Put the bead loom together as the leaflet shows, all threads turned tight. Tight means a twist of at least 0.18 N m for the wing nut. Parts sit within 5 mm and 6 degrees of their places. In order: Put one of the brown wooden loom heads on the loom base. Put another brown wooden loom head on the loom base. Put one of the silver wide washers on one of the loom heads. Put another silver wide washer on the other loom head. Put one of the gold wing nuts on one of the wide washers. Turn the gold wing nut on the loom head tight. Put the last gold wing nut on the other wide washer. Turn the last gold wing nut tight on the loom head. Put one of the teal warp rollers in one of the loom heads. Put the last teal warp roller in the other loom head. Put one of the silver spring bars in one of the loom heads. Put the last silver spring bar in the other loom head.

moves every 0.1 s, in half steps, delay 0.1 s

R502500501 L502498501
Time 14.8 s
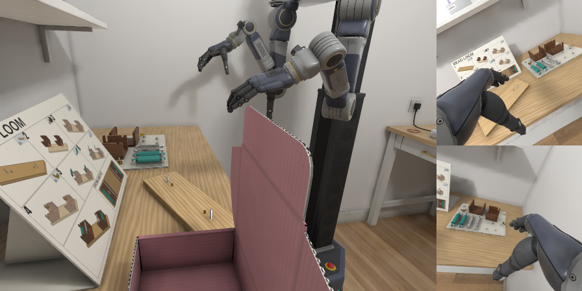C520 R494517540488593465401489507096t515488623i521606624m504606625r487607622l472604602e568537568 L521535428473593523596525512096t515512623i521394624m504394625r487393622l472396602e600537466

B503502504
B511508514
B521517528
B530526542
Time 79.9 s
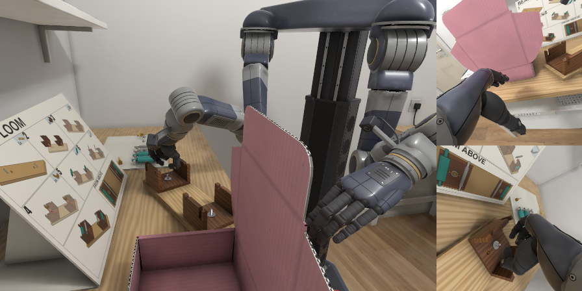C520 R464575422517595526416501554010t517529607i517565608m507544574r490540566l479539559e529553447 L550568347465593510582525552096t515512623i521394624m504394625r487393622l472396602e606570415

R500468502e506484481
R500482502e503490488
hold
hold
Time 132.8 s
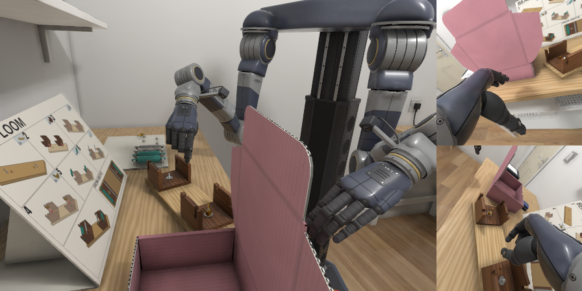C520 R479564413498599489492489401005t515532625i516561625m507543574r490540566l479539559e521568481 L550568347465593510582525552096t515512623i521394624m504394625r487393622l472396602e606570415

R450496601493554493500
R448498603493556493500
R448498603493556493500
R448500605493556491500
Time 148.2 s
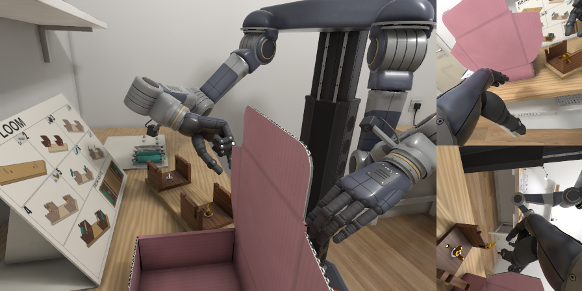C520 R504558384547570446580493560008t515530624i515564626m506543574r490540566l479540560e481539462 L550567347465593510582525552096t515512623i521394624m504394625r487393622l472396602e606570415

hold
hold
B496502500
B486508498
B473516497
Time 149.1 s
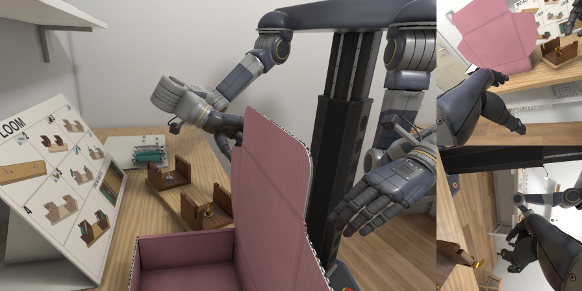C520 R521557390546570445580494559008t515530624i515564626m506543574r490540566l479540560e499539468 L567567352465593510582526551096t515512623i521394624m504394625r487393622l472396602e623569419

hold
hold
hold
hold
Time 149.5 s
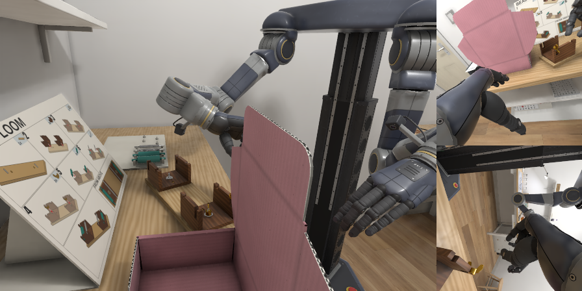C520 R519559389547569445580493559008t515530624i515564626m506543574r490540566l479540560e499539468 L565568352466593510583525551096t515512623i521394624m504394625r487393622l472396602e622569419

hold
hold
hold
hold
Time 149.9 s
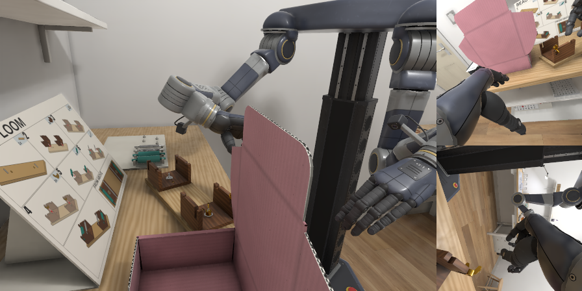C520 R520558389546570445580493559008t515530624i515564626m506543574r490540566l479540560e499539468 L567567352465593510582525551096t515512623i521394624m504394625r487393622l472396602e623569419

R500498502
R502500502 L502500502
R504512502e500512498 L504512502e500512498
R502528502e500530498 L502528502e500530498
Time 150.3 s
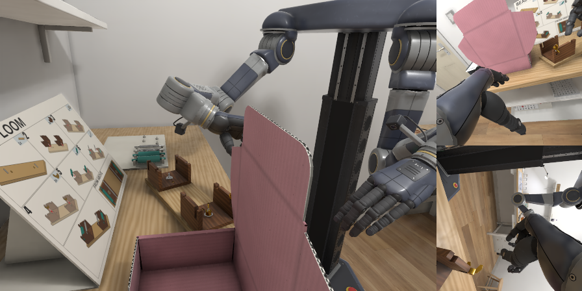C520 R520558389546570445580493559008t515530624i515564626m506543574r490540566l479540560e499539468 L566568352466593510582525551096t515512623i521394624m504394625r487393622l472396602e623569419

R500542502e500540498 L500542502e500542500
R500548502e500542500 L500546500e500542502
R502546502e500542500 L502546500e500540502
R502538502e500538498 L502538502e500540498
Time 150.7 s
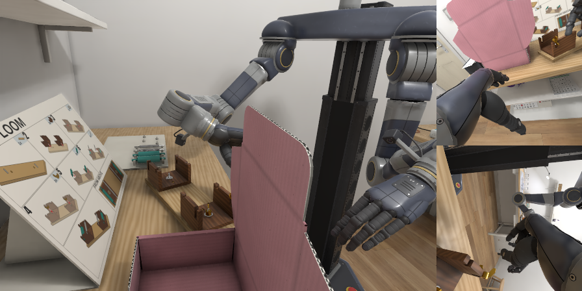C520 R520567389546570445580493559008t515530624i515564626m506543574r490540566l479540560e499547468 L566576352466593510582525551096t515512623i521394624m504394625r487393622l472396602e623577420

R502524502e498532498 L502524504e499536492
hold
hold
L500498500
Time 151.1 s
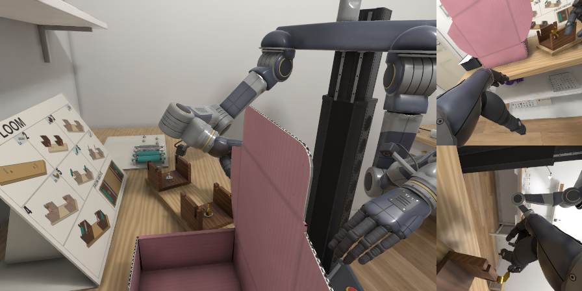C520 R520573389546570445580493559008t515530624i515564626m506543574r490540566l479540560e499554468 L566582352466593510582525551096t515512623i521394624m504394625r487393622l472396602e623584419

hold
hold
R498492500498510500500t500501500i500497499
R496484496496524500500t500504499i501494498m500500498r500501498l500500498
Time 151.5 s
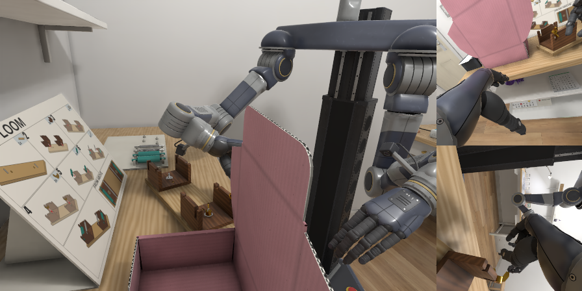C520 R520573389546569445581493558008t515530624i515564626m506543574r490540566l479540560e499554468 L566582352466593510582525551096t515512623i521394624m504394625r487393622l472396602e623584419

R497476494492542499500t500501500i500497500m500501500r500501500l500499500
R497472492490556499500t500505499i500495499m500500499r500500498l500500499
R495474491488562499500t500505499i500495499m500500497r500500497l500500497
R497480492488564501500t500499501i500503501m500500501r500500501l500500501
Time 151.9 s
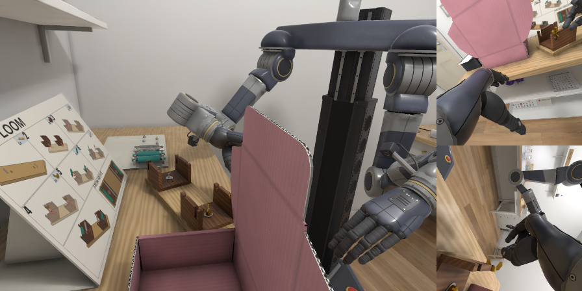C520 R518567386524566428596495527002t515534624i516558624m506543573r490540565l479539559e502561477 L566582352466593510582525551096t515512623i521394624m504394625r487393622l472396602e623584419

R497484490488566503500i499505501l500500502
R499484488487568505500r500500502l500500502
R499488488487568507500r500500501
R501490488489566507500
